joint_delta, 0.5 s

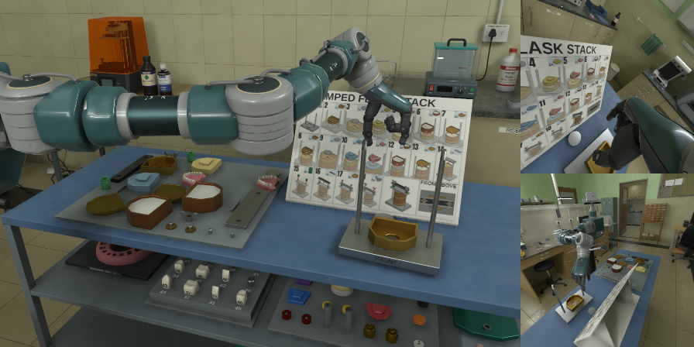R joints 94 81 -85 70 57 -78 58, 493 -675 1062, 0 1 -100, 37 -93 -1, 39, tips 15 10 125, 15 84 125, 6 44 74, -10 40 66, -21 39 60. Torso joints 707. Base. Camera -450 -696 1397, 86 29 -41, 31 -95 -2

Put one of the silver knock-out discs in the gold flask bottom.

R408454435430498595640499t500500500i500500500m500500500r500500500l500500500 B500500500
